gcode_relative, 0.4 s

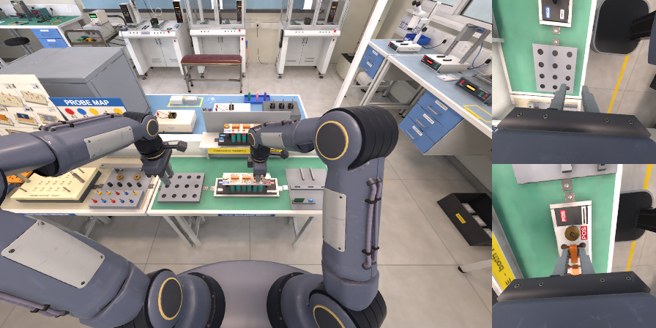R 486 -49 96, 0 0 -100, -100 1 0, 21. L 418 273 186, 0 0 -100, -100 0 0, 30. Base. Head 0 50. Camera 50 1 697, 64 0 -77, 0 -100 0

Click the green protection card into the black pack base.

T1 G91 G1 X0.0 Y-0.8 Z19.5 A0.0 B0.0 C-0.8 S20.7
